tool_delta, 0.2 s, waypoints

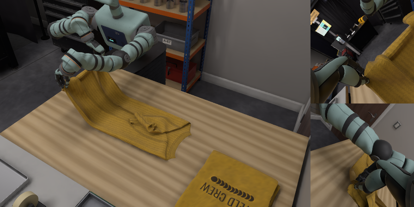R -276 728 1192, -7 100 5, 86 9 -50, 1, tips 12 26 105, 18 39 105, 4 41 105. L -399 728 984, -6 100 3, 86 7 -51, 0, tips 13 -31 105, 17 -45 104, 2 -43 107. Base. Camera 923, 0 65 76, 100 -1 0

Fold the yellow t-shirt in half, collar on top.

R500501499500500500499t505534483i497480488m500490494 L499502498500500500499t504467482i500518491m503514492 B499501500
